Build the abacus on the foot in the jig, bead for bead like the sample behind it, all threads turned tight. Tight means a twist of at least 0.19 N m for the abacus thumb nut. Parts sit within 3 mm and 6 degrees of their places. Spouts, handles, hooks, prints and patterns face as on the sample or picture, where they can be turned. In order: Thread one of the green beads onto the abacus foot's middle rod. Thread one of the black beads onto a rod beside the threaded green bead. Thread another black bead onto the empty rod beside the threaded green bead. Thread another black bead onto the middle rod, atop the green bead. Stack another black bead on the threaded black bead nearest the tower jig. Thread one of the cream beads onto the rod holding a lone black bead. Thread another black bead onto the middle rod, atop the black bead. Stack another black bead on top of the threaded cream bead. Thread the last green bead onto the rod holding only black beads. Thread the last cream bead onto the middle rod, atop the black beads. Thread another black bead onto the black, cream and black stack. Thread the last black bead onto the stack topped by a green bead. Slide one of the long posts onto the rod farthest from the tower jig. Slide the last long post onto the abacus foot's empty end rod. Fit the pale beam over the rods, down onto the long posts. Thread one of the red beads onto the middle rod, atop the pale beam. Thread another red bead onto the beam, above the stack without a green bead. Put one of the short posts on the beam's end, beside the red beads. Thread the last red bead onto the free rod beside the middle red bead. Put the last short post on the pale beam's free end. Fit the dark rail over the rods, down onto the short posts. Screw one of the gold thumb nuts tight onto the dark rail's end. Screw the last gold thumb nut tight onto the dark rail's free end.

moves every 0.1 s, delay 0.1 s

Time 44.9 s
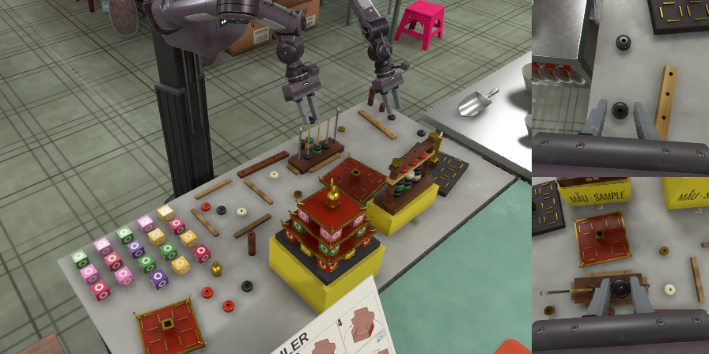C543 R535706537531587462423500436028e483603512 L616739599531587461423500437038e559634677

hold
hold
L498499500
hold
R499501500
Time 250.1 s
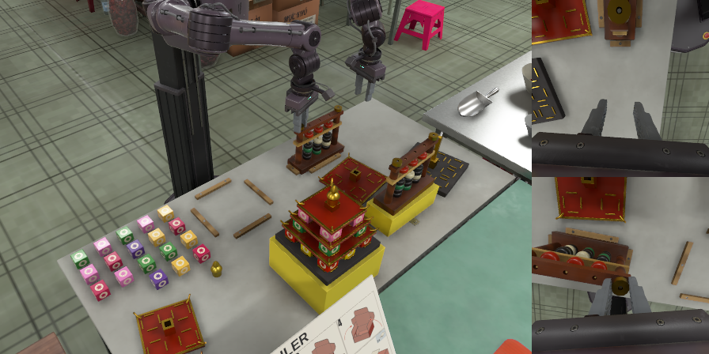C543 R525709533500600500435500424023e467613496 L579709576500600500445500583038e556605640

R499499501500553500500e502497502
R499499501500553500500
R499499501500553500500e503500502
R499499501500553500500e503496503
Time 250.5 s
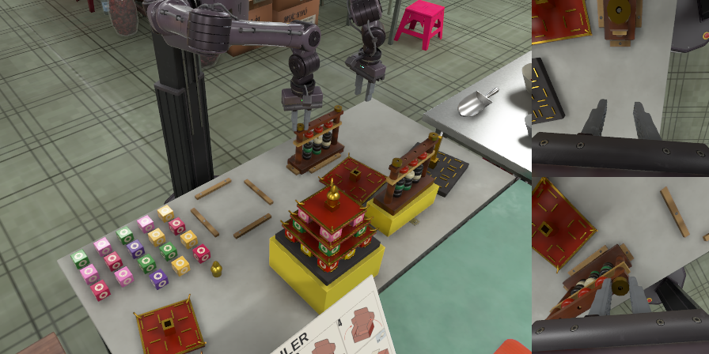C543 R525709533500600500400500495023e467614496 L579709576500600500445500583038e556605640

R499499501499553500500
R499499501500554500500e503503501
R500499501500554500500e502499501
R499499501500553500500
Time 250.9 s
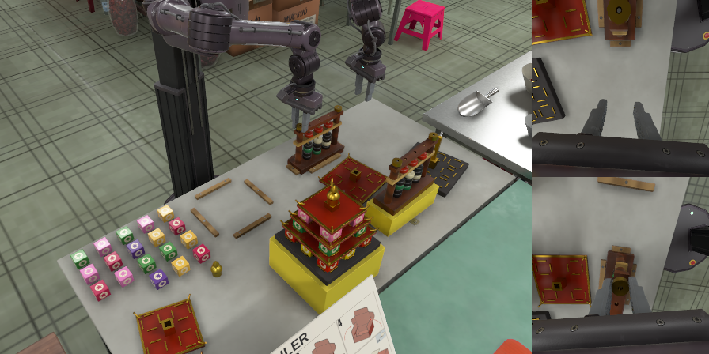C543 R525709533500600500421500561023e467613496 L579709576500600500445500583038e556605640

R499499501500553500500e502501501
R499499501500553500500e502497502
R499499501500553500500
R499499501500554500500
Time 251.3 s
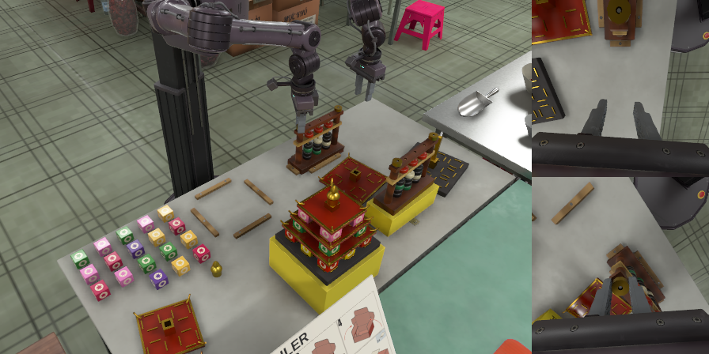C543 R525709533500600500489500599023e467613496 L579709576500600500445500583038e556605640

R500499501500550500500e502509499
R500499501500531500500
hold
hold
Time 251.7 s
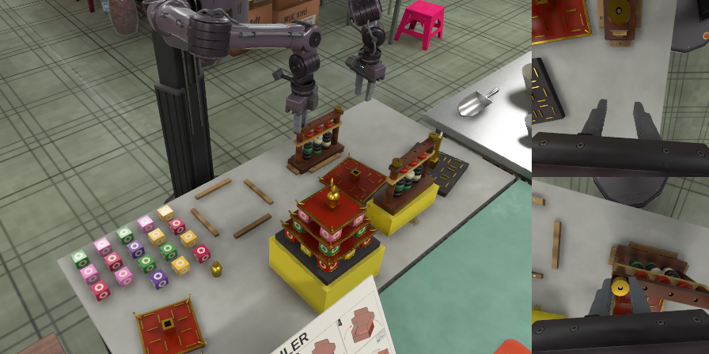C543 R525709533500600500554500584023e467616495 L579709576500600500445500583038e556605640

hold
R499499501500500500510
R499499501500500500509
hold
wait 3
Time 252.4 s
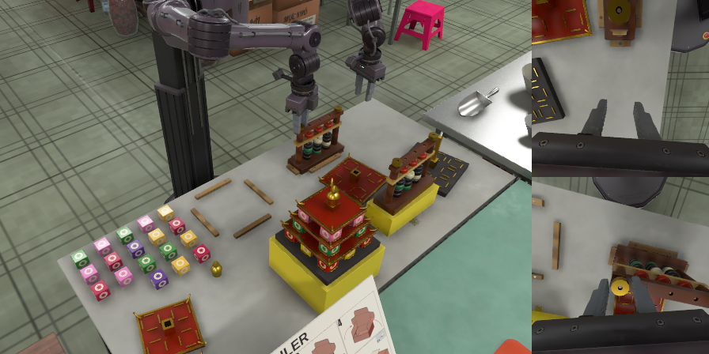C543 R525709533500600500554500584033e467616495 L579709576500600500445500583038e556605640

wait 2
R499499500499478500500
R499499501500455500500
R499499501500448500500e503490504
R499500501500447500500
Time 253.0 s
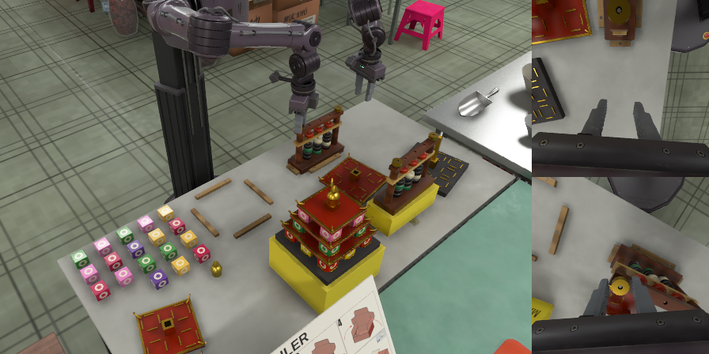C543 R525709533500600500524500597032e467615495 L579709576500600500445500583038e556605640

R499500501500446500500
R499500500500447500500e503490505
R499499500500447500500
R499499501500447500500
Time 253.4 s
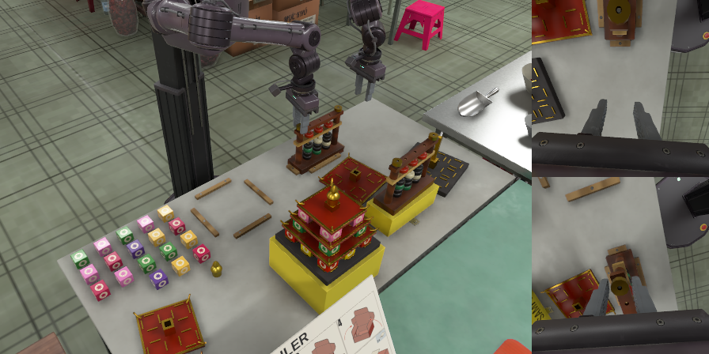C543 R525710533500600500455500589032e468611497 L579709576500600500445500583038e556605640

R499499501500447500500e503488506
R499499500500447500500
R499499500500447500500
R499499501500447500500
